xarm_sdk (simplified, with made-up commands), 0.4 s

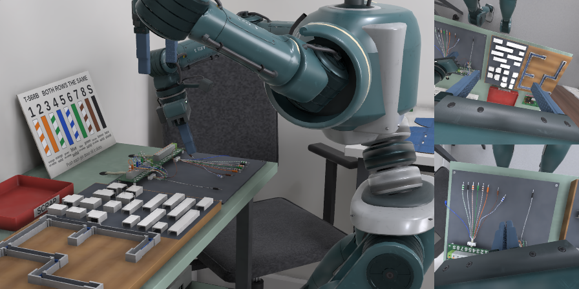R 396 -58 876, -30 -8 -95, -33 94 2, 4. L 354 200 1126, 0 0 -100, 0 100 0, 110. Base. Camera -212 1418 1376, 33 -90 -29, -94 -35 1
right.set_servo_cartesian([395.6, -57.9, 876.5, 178.7, -18.1, -160.1])
right.set_gripper_position(28)
left.set_servo_cartesian([353.6, 200.0, 1125.7, -180.0, 0.0, -179.9])
left.set_gripper_position(850)
base.move(0.0, 0.0, 0.0)

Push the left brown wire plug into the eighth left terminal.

right.set_servo_cartesian([425.0, -59.6, 881.1, 178.7, -2.8, -152.6])
right.set_gripper_position(0)
left.set_servo_cartesian([353.8, 199.8, 1125.7, -180.0, 0.0, -179.9])
base.move(-0.2, -0.1, 0.0)
